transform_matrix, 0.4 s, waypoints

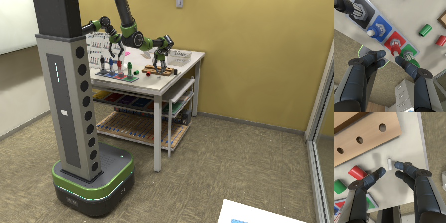R 543 -232 818, 0 0 -100, -23 -97 0, 20, tips 0 -19 146, 12 18 147, -12 18 147. L 392 40 936, 0 -1 -100, 57 -82 0, 20, tips 0 19 145, 12 -18 147, -12 -18 147. Base. Camera -1124 -1146 1437, 80 40 -45, 46 -89 2
right matrix: 0.974 -0.228 0.003 0.543 -0.228 -0.974 -0.001 -0.232 0.003 0.000 -1.000 0.818; gripper: 0.020; thumb: 0.000 -0.019 0.146; index: 0.012 0.018 0.147; middle: -0.012 0.018 0.147
left matrix: 0.822 0.569 -0.004 0.392 0.569 -0.822 -0.007 0.040 -0.007 0.004 -1.000 0.936; gripper: 0.020; thumb: 0.000 0.019 0.145; index: 0.012 -0.018 0.147; middle: -0.012 -0.018 0.147
base: 0.000 0.000 0.000

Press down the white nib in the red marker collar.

right matrix: 0.974 -0.228 0.002 0.543 -0.228 -0.974 -0.001 -0.232 0.003 0.000 -1.000 0.818; thumb: 0.000 -0.020 0.145
left matrix: 0.822 0.569 -0.008 0.395 0.569 -0.822 -0.002 0.032 -0.007 -0.003 -1.000 0.938; thumb: 0.000 0.019 0.146
